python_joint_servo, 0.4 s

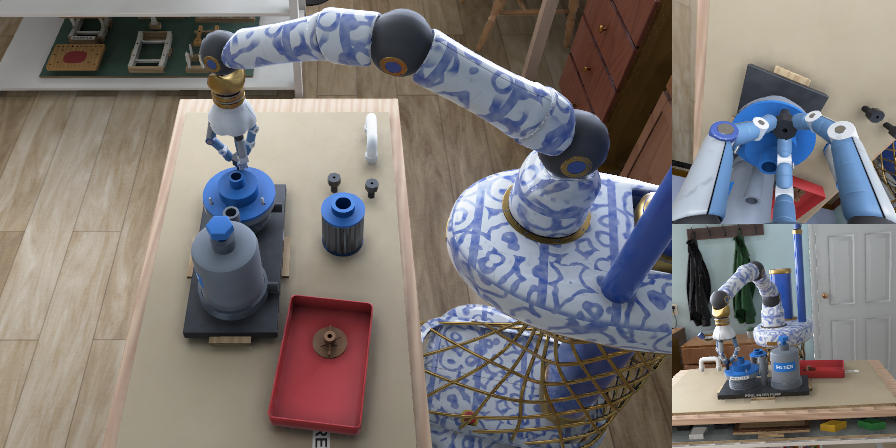R joints -7 55 -17 61 16 66 166, 665 -15 956, 1 1 -100, -100 -8 -1, 20, tips 0 -18 146, 17 9 146, -15 9 145. Torso joints 581. Base. Camera 268 817 1874, 14 -60 -78, -97 -23 0
arm.servo_j([-0.119, 0.958, -0.298, 1.064, 0.273, 1.146, 2.889])
arm.gripper.move(0.020)
arm.move_thumb(0.000, -0.018, 0.146)
arm.move_index(0.017, 0.009, 0.146)
arm.move_middle(-0.015, 0.009, 0.145)
torso.move(0.581)
base.move(0.000, 0.000, 0.000)

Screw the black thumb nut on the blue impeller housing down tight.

arm.servo_j([-0.360, 1.094, -0.866, 1.069, 0.795, 1.279, 3.011])
arm.gripper.move(0.024)
arm.move_thumb(0.000, 0.013, 0.125)
arm.move_index(-0.019, -0.015, 0.113)
arm.move_middle(0.020, -0.011, 0.113)
